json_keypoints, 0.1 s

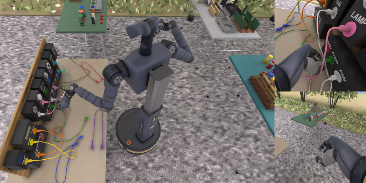R 407 -397 1117, 19 50 -85, 94 -34 0, 13, tips 15 27 124, 16 67 126, 6 43 74, -10 40 66, -22 39 60. L 365 611 852, 51 58 -63, 83 -51 20, 11, tips 15 -28 124, 15 -66 125, 7 -43 74, -10 -40 66, -22 -40 59. Base. Camera -515 529 2057, 43 -37 -82, -59 -80 6
{"right": {"points": [385.2, -456.9, 1218.4, 391.9, -391.7, 1116.5, 423.0, -403.1, 1116.6], "thumb": [15.1, 27.2, 123.9], "index": [15.6, 67.4, 125.8], "middle": [6.1, 43.2, 74.4], "ring": [-10.1, 40.0, 66.5], "little": [-21.7, 39.3, 60.1]}, "left": {"points": [303.5, 541.6, 928.1, 377.9, 603.3, 855.3, 351.8, 619.4, 848.9], "thumb": [15.1, -28.0, 124.0], "index": [15.3, -65.7, 125.1], "middle": [6.5, -43.0, 73.7], "ring": [-9.7, -40.3, 65.6], "little": [-21.8, -39.6, 59.0]}, "base": [0.0, 0.0, 0.000]}

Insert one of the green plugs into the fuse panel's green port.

{"right": {"points": [385.3, -456.8, 1218.3, 392.0, -391.6, 1116.4, 422.9, -402.9, 1116.5], "thumb": [15.2, 27.1, 123.9], "index": [15.6, 67.1, 125.0], "middle": [6.0, 43.2, 74.5], "ring": [-10.2, 40.1, 66.2], "little": [-21.4, 39.3, 60.1]}, "left": {"points": [303.9, 544.6, 928.0, 376.5, 607.5, 854.8, 353.9, 621.4, 849.3], "thumb": [15.2, -31.0, 124.0], "index": [15.3, -62.7, 124.1], "middle": [6.5, -43.1, 73.9], "ring": [-9.8, -40.3, 65.2], "little": [-21.4, -39.6, 58.5]}, "base": [0.1, 0.0, 0.000]}
